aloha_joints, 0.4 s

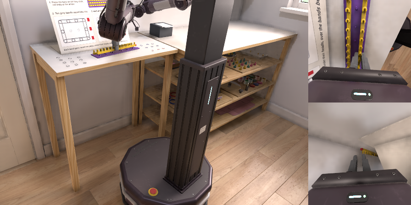R joints 36 17 -16 45 -51 -9 6, 685 -137 851, 53 63 -57, -77 64 0, 14. L joints 13 5 -51 91 66 -105 74, 409 35 832, 0 0 -100, -100 0 0, 9. Torso joints 802. Base. Camera -565 760 1216, 58 -63 -51, -71 -70 7
[0.234, 0.084, -0.886, 1.592, 1.155, -1.824, 1.293, 0.08, 0.621, 0.294, -0.273, 0.784, -0.896, -0.162, 0.096, 0.13, 0.802, 0.000, 0.000, 0.000]

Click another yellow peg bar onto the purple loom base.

[0.231, 0.079, -0.880, 1.586, 1.154, -1.817, 1.287, 0.00, 0.621, 0.294, -0.273, 0.784, -0.896, -0.162, 0.096, 0.12, 0.802, 0.000, 0.000, 0.000]
